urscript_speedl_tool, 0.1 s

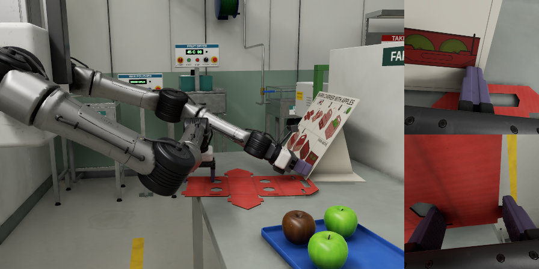R -17 343 1105, 2 97 25, -100 1 3, 80. L 330 319 1092, 89 45 -10, -11 0 -99, 0. Base. Camera 1209, 0 18 98, 100 2 0

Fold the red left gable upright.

speedl(in_tool([0.000, 0.000, 0.000, 0.00, 0.00, 0.00]), a=5) # right
rq_move(39) # right
speedl(in_tool([0.000, 0.000, 0.000, 0.00, 0.00, 0.00]), a=5) # left
rq_move(255) # left
set_base([0.000, 0.000, 0.00])
